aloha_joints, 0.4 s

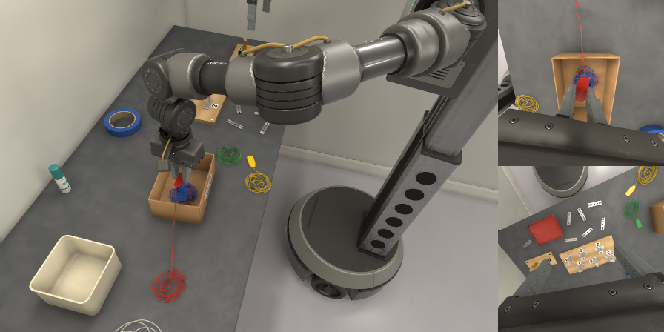R joints 128 -18 -125 76 -50 46 -171, 511 89 331, 0 0 -100, 0 100 0, 110. L joints 95 58 -114 74 -72 8 17, 522 549 129, -1 0 -100, 100 0 -1, 19. Torso joints 839. Camera 212 991 790, 20 -62 -76, -93 -37 6
[1.661, 1.006, -1.992, 1.296, -1.256, 0.137, 0.303, 0.17, 2.232, -0.321, -2.179, 1.322, -0.878, 0.796, -2.979, 1.00, 0.839]

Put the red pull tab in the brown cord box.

[1.654, 0.970, -1.986, 1.262, -1.254, 0.145, 0.307, 0.00, 2.231, -0.320, -2.180, 1.322, -0.878, 0.796, -2.980, 1.00, 0.839]
